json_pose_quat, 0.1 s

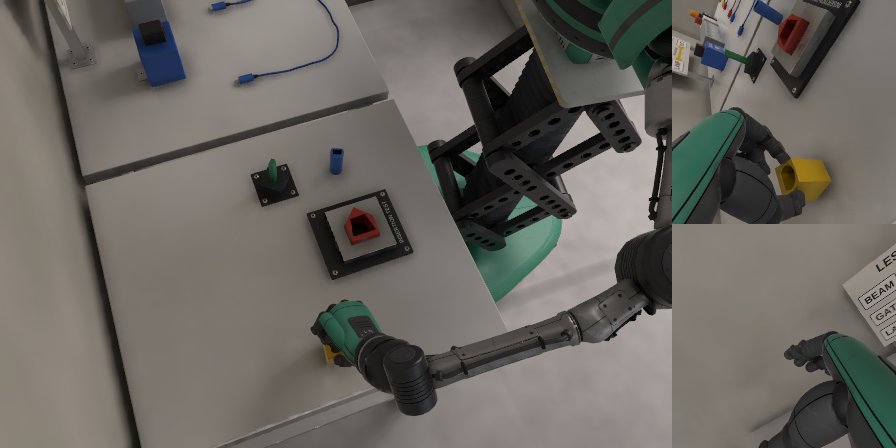R 511 -104 452, 23 95 -20, 97 -24 -1, 96, tips 15 -12 123, 21 106 124, 4 106 125, -13 107 122, -28 104 102. L 507 440 51, 36 2 -93, -5 100 0, 17, tips 15 -23 124, 16 -65 125, 6 -43 70, -10 -40 62, -21 -40 56. Base. Camera 582 640 929, -12 -41 -91, -98 19 4
{"right": {"position": [0.511, -0.104, 0.452], "rotation": [0.394, -0.613, -0.475, -0.494], "gripper": 0.096, "thumb": [0.015, -0.012, 0.123], "index": [0.021, 0.106, 0.124], "middle": [0.004, 0.106, 0.125], "ring": [-0.013, 0.107, 0.122], "little": [-0.028, 0.104, 0.102]}, "left": {"position": [0.507, 0.440, 0.051], "rotation": [0.183, -0.026, 0.983, 0.004], "gripper": 0.017, "thumb": [0.015, -0.023, 0.124], "index": [0.016, -0.065, 0.125], "middle": [0.006, -0.043, 0.070], "ring": [-0.010, -0.040, 0.062], "little": [-0.021, -0.040, 0.056]}, "base": [0.000, 0.000, 0.000]}

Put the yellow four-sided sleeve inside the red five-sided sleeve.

{"left": {"position": [0.502, 0.427, 0.065], "rotation": [0.184, -0.094, 0.978, 0.021], "gripper": 0.001, "thumb": [0.016, -0.040, 0.120], "index": [0.018, -0.050, 0.120], "middle": [0.006, -0.043, 0.068], "ring": [-0.010, -0.040, 0.061], "little": [-0.021, -0.040, 0.054]}}
